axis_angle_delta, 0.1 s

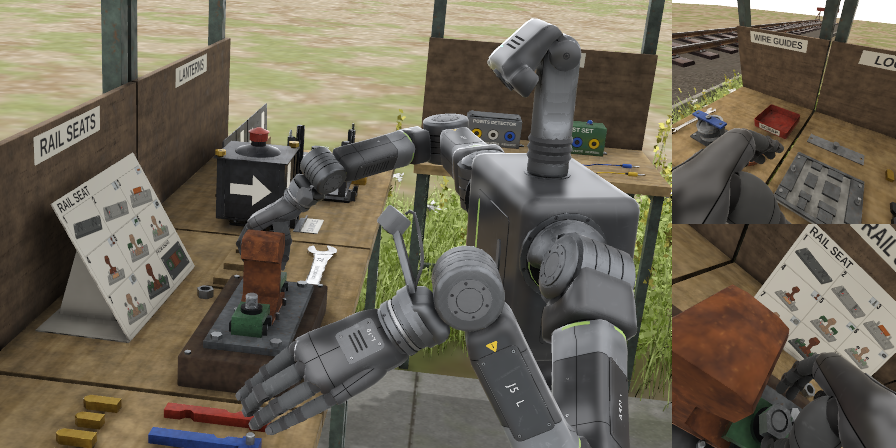R 389 -438 140, 0 1 -100, 96 -26 0, 48, tips 15 14 125, 23 77 126, 6 77 125, -10 40 66, -21 40 59. L 416 403 321, 32 -56 -77, -87 -50 0, 96, tips 15 12 123, 21 -106 124, 4 -106 125, -13 -107 122, -28 -104 102. Base. Camera 521 1282 794, -15 -94 -31, -99 13 6

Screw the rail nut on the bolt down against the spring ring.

right position: 0.3 0.3 0.0; gripper: 4.4; thumb: 0.0 0.4 0.0; index: 0.0 0.0 0.0; middle: 0.0 0.0 0.0; little: 0.0 0.0 0.0
left position: 0.0 0.0 0.0; rotation: 0.96 0.28 -0.01 0.1
base: 0.0 0.0 0.0
